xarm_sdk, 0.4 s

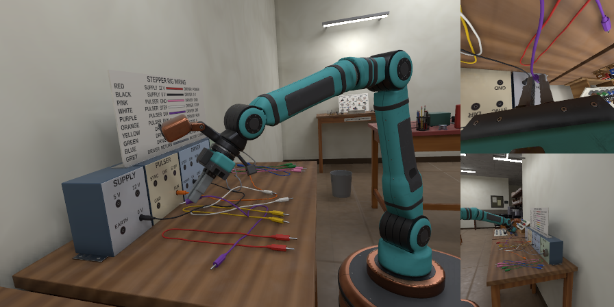R 461 698 95, 38 56 -74, -82 57 1, 11. Camera 3 1161 310, 58 -80 -18, -81 -57 -9
arm.set_servo_cartesian([461.4, 697.7, 94.9, 179.5, 42.2, -124.8])
arm.set_gripper_position(85)

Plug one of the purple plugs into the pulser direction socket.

arm.set_servo_cartesian([534.3, 629.8, 114.1, 180.1, 48.0, -155.3])
arm.set_gripper_position(0)
